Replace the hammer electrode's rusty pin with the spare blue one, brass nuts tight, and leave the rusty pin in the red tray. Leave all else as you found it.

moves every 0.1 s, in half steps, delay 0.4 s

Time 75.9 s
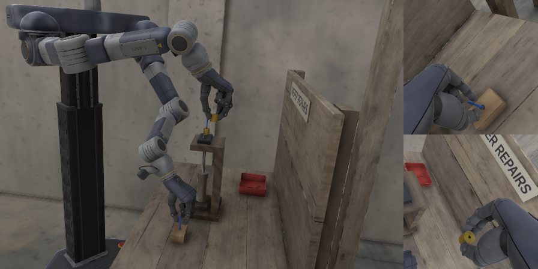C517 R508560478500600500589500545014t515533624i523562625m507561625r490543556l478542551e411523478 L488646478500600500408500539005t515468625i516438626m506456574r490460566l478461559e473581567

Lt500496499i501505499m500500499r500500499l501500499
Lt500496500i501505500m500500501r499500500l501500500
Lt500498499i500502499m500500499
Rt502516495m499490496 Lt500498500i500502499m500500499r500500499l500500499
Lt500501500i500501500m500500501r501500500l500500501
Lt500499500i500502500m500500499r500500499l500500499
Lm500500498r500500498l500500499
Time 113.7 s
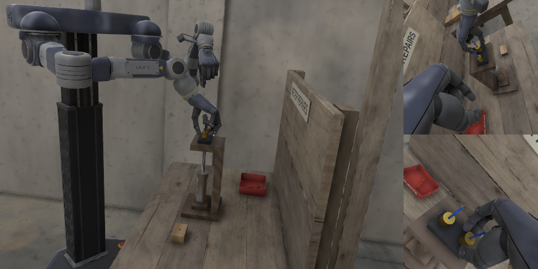C517 R503586521500600500598500519023t515528624i524565625m506565625r490540562l478540555e409535476 L499555585500600500478500598005t515468624i515439625m506456574r491460566l478461559e481561659

R496500500500434498500i500495500m500495500e545492541
R496498500498482498500t500505500i500495500m500495500
R496496500498538500500t501503499i500499499m500499499
R494498500500568500500t501509498i499497499m500497498r500500498l500500498
R496498500500576498500t502515495i499495498m500495497r500500497l501500497
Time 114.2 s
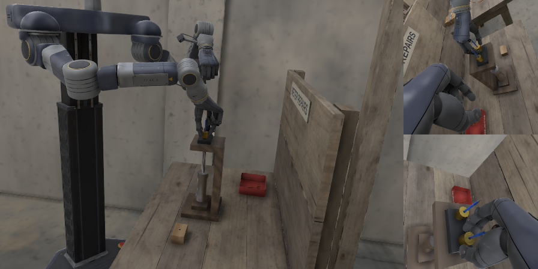C517 R503585520500600500560500580020t515529624i524564626m506564625r490540566l479539559e414541482 L499555585500600500478500598005t515468624i515439625m506456574r491460566l478461559e481561659

R498498502500578498500t502515495i499493498m499493497e478470475
R498500502500578500500t502514495m499491496r500500497l501501497e491478489
R498498502502578500500t502515496i499493498m499490496r500500497e502502502
R498498502502582500500l500500498
R500498500500588500500r500500497l500500498
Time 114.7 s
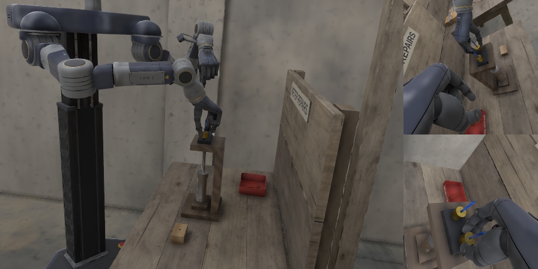C517 R503586520500600499581500559014t515532624i523560625m507562625r490540564l479539558e410539478 L499554585500600500478500598005t515468624i515439625m506456574r491460566l478461559e481561659

R500498500500592500500t502515495l500500498
R500498500500598500500e553488553
R500498500500606500500r499501497l500501498
R500498500498612500500e568488588
R498498498498610500500t502512496i499495498m500493497r500501499
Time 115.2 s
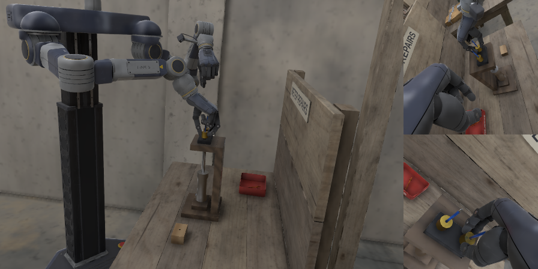C517 R503586521500600500599500486013t515533624i524559625m506562625r491540560l479540554e412536479 L499555585500600500478500598005t515468624i515439625m506456574r491460566l478461559e481561659

R496498498500596500500t501505499i500498500m500497499r500500501l500500501
R496498498500574500500t500499500i500501500m500501500
R496498500500520502500t500498500i500502500m500502500r500499501l500499501
R494500500500462502500t500497500i500504500m500503500e484496465
R494500498500420500500
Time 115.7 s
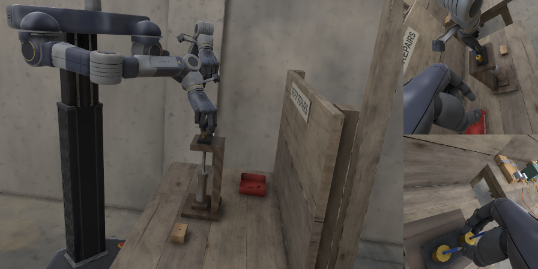C517 R504586521501600500544500410013t514532624i524559625m506562625r490541557l479541551e427534498 L499555585500600500478500598005t515468624i515439625m506456574r491460566l478461559e481561659

R494500500500398500500i500503500r500500501e448494409
R494500500500392500500i500502500l501500501
R494498502500392500500r500500502l501500502
R496498502500396500500t501500500i500501500l500499503e440508436
R496498500502402500500i500501500r500500502l500499504e453498453
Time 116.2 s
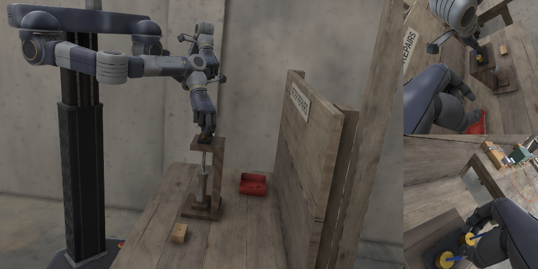C517 R504586520500600500544500410020t514529624i524563625m506565625r490540559l478540553e427534498 L499555585500600500478500598005t515468624i515439625m506456574r491460566l478461559e481561659

R496498500502410500500t501499500r500500502
R498496498502418498500r500500502l500501503
R498498498502420498500r500500502l501500502
R498498498500420500500r500500502e503524508
R496500500500420500500r500500502l500500501
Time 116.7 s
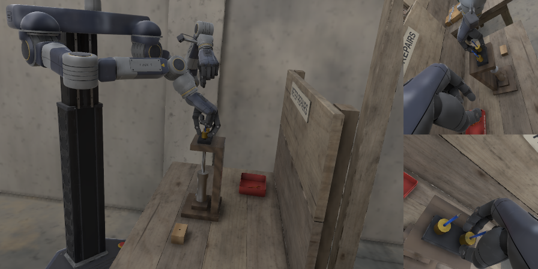C517 R503586521499600499599501488022t515528624i524565625m506566625r490540561l478539556e412534479 L499555585500600500478500598005t515468624i515439625m506456574r491460566l478461559e481561659

R496498500500420500500t500504500i500497500m500496500r500500502l500500501
R496500500500422498500t500505500i500496500m500495500
R498498500500430498500i500496500m500495500
R496498500500458500500t500499500i500496500m500499500
Rt500506498i499499499m500497498l500500499
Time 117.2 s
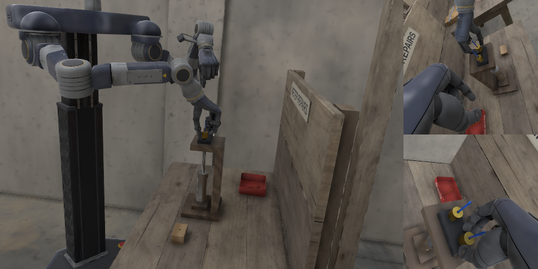C517 R503586520500600500580500560023t515528624i524565625m506566625r490540564l479539559e410541478 L499555585500600500478500598005t515468624i515439625m506456574r491460566l478461559e481561659

Rt500513496i499497498m500495497r500500498l500500497
Rt500515495i499496498m500494497r500500497l501500497
R498498498500504498500t500510497i499497499m500495498e500492496
R498498500500530498500m500494498r500500497l501501497
R496498500498558500500r500500497
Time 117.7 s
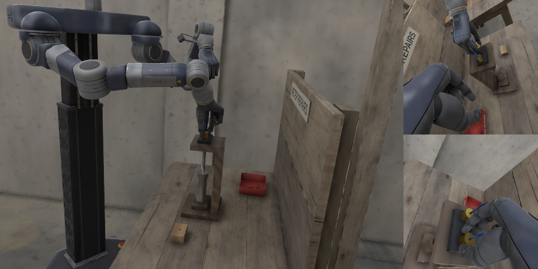C517 R503586521500600500543500590016t516530624i524560625m506562625r490540565l479539560e418541487 L499555585500600500478500598005t515468624i515439625m506456574r491460566l478461559e481561659

R496498500500572500500t500510497i500496499
R498498500500578500500r500500497l500500498e466484466
R498498502500580500500i500497500l500500498
R498498502500580500500t500511497i499497499m500493497r499501497l500500498
R498498502502580500500t500513496i499496499m500492497l500501498e504480500
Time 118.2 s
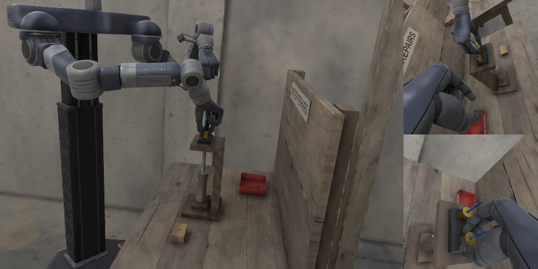C517 R503586520500600500562500578014t516532624i523560624m506562625r491540561l479540555e414541482 L499555585500600500478500598005t515468624i515439625m506456574r491460566l478461559e481561659

R498498500502582500500t501515495i499495498m499491496
R498498500500586500500r500501499l500501499
R500498500500590500500l500501499e545480539
R500498500500598500500t501512497i499497499m500493497r500502499
R500498500500606498500t501513496i499496499m500492497e565492574
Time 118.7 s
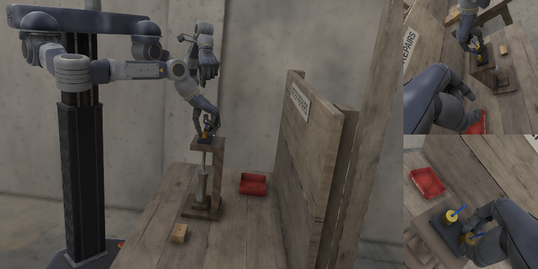C517 R503586521500600500599500516013t515532624i523560624m507562625r490541557l479540552e409536476 L499555585500600500478500598005t515468624i515439625m506456574r491460566l478461559e481561659

R498498498500610498500t501512496i500497499m500493497
R498498498500608500500t501510497m500494498e562496596
R498498500500594502500t500503499i500499499m500498499
R496498500500570500500t500499500i499501500m500501500
R496498500500512500500t500498500i499503500m500502500
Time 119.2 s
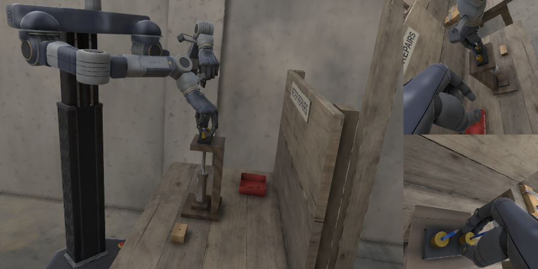C517 R503586521500600500574500433013t515532624i523560624m506562625r490542556l478542551e421532489 L499555585500600500478500598005t515468624i515439625m506456574r491460566l478461559e481561659

R494498498500454500500t500498500m500502499
R494500498500416500500i500502500e459492418
R494500500500398500500m500501500
R494498500500392500500
R496498502500392500500e435506422
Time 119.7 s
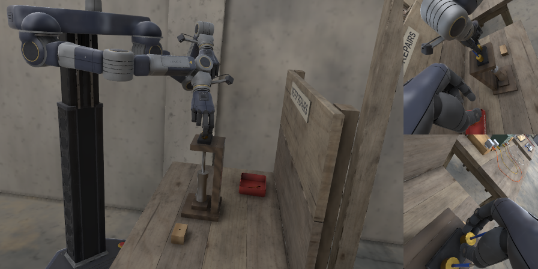C517 R504586521500600500517500402017t515531624i523561624m506564626r490543556l478542551e431532506 L499555585500600500478500598005t515468624i515439625m506456574r491460566l478461559e481561659

R496498502500398500500i500499500
R496498502502406500500e451500453
R496500500502412498500
R498496498502418498500
R498498498502420500500
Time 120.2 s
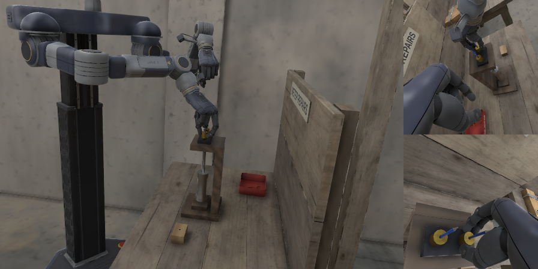C517 R503586520499600499589500454020t515529624i523563624m506565625r490543556l478542551e417532484 L499554585500600500478500598005t515468624i515439625m506456574r491460566l478461559e481561659

R498498498500422500500r500499501l500500501e503528508
R496498500500422498500t500499500i500501500r500499502
R496498500500420498500t500502500i501504501m500497500r500498510l501497509
R496500500500422500500t500504500m500495500
R496500500500434500500
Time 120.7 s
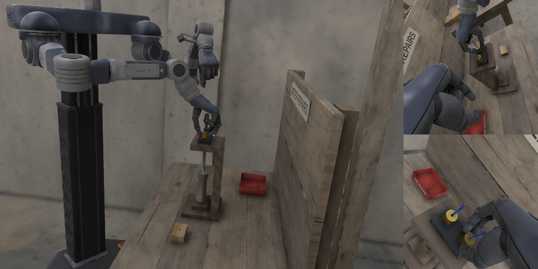C517 R503586520499600500594501533019t515529624i523562624m506565625r490543556l478542551e409537476 L499555585500600500478500598005t515468624i515439625m506456574r491460566l478461559e481561659

R496498500500482498500t500499500m501500500e511494509
R498498500500538498500t501505499i499497500m500498499r500500499l500501500
R496498498500568500500t501512496i499494498m500495497r500500497l500500498
R494498500500576500500t502517495i499492498m499492497l501500497e464484464
R496498502500578498500r500500497l501500497
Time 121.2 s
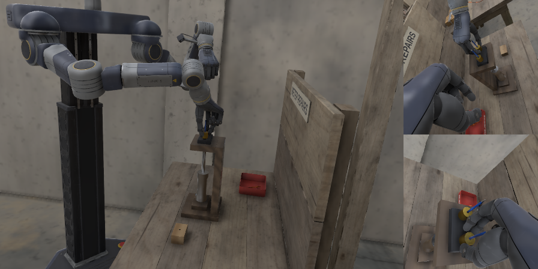C517 R503586520500600500551500586019t515531624i524566625m506562626r490540566l479539559e417541485 L499555585500600500478500598005t515468624i515439625m506456574r491460566l478461559e481561659

R498498504500578498500i499493498m500492497r500500497l501501497e489480487
R500498504500578500500m500492497r500500497e504502504
R500498504502582500500r500500497l500500498
R498498504502588500500r500500497l500500498
R498498502500592500500
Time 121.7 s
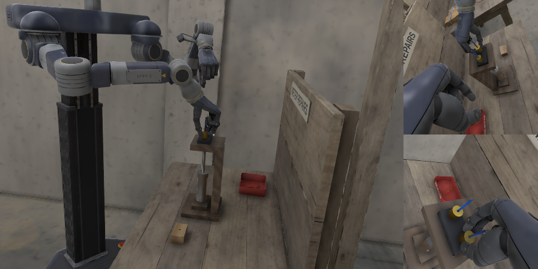C517 R503586520500600500589500546013t515534623i524563625m506561625r490540563l479539557e409537476 L499554585500600500478500598005t515468624i515439625m506456574r491460566l478461559e481561659

R500498502500600500500r500501498l500501498e558482554
R500498502500606500500
R500498500500610500500
R502498500500610502500t502512497i499495499m500495498r500501499l500501499e564496600
R500498500500598502500t501505499i500498500m500498499r500500499l500500499
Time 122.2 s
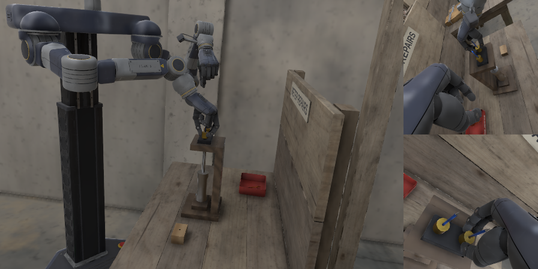C517 R503586520500600500595500469013t514533624i524562625m506561625r490540559l479540553e414536481 L499555585500600500478500598005t515468624i515439625m506456574r491460566l478461559e481561659

R498498500498574500500t501500500i500501500m500501500r500499500l500500501
R498498500498520500500t502499500i500503500m500502500r500499501l500499501
R496498500500462502500t502499500i500503500m500502500r500500501e484498465
R494500498502422502500
R494500498500400500500i500499500e448498409
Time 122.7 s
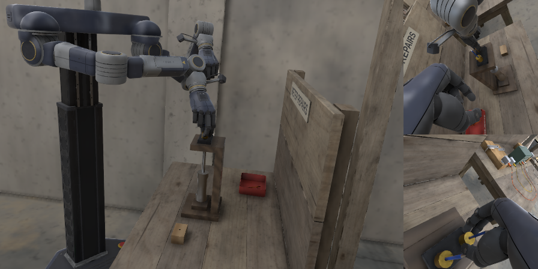C517 R503586520501600500528500404014t512532624i523561625m506561625r490541557l478541552e430534503 L499554585500600500478500598005t515468624i515439625m506456574r491460566l478461559e481561659

R492500501500392500500t500500499
R492500503500392502500e435504420
R496498502500396500500e442506438
R496498500500404500500e451504453
R496498500502410500500
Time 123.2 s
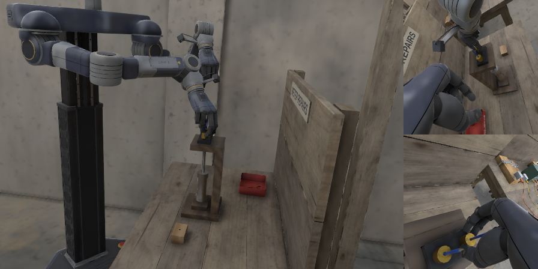C517 R504586520501600500562499421019t514530624i523564625m506564625r491541558l478540553e424534493 L499555585500600500478500598005t515468624i515439625m506456574r491460566l478461559e481561659

R496498498502416500500e475518482
R498498498502422500500
R498498500500422500500
R496500500500420500500
R496500500500418500500t501501501i500498501m500496500r499499508l501499507
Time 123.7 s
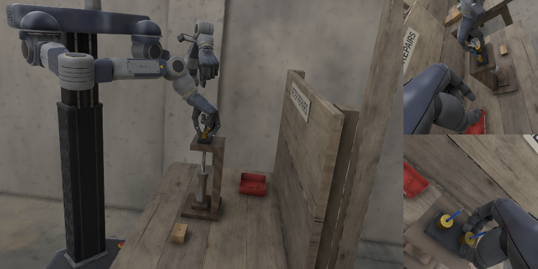C517 R503586521500600499600500504019t514530623i523563625m506564625r491541558l478540553e410536477 L499554585500600500478500598005t515468624i515439625m506456574r491460566l478461559e481561659

R496500498500422498500t501502501i500497501m500495500e543502539
R496498500500436498500t501500501i500496500
R496496500500488500500t500503499i500499499m500499499
R496498500500542500500t501510497i499497498m500498498r500501498l500501498
R494498498500570498500t501517495i499495498m500495497r500500497e459496459
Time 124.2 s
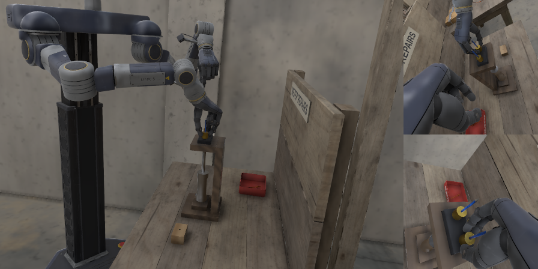C517 R503586520499600500570501571018t514530624i523563625m506563625r490540560l478539554e412542481 L499555585500600500478500598005t515468624i515439625m506456574r491460566l478461559e481561659

R494498500500578498500t502516495i499494498l501500497
R498498502500580500500i499492498m500492497r500500497l501500498
R498498504500580500500t503514496r500500497l501501498
R498498504500580500500m499492497l500500498
R498498502500582500500r500501497l500500498
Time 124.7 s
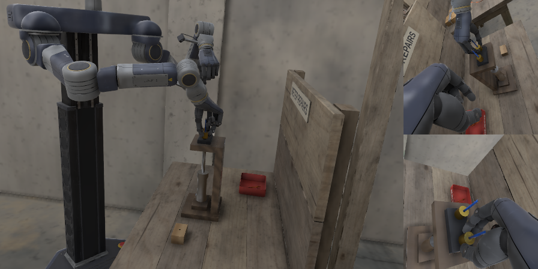C517 R503586520500600500573500569015t514531624i523561625m506561625r490540564l479540558e411541480 L499555585500600500478500598005t515468624i515439625m506456574r491460566l478461559e481561659

R498498502500586500500
R500498502500588500500t504515495r500501497l500501498
R500498502500598500500
R500498500498606500500e567492576
R500498500498610500500r500501498l500501498
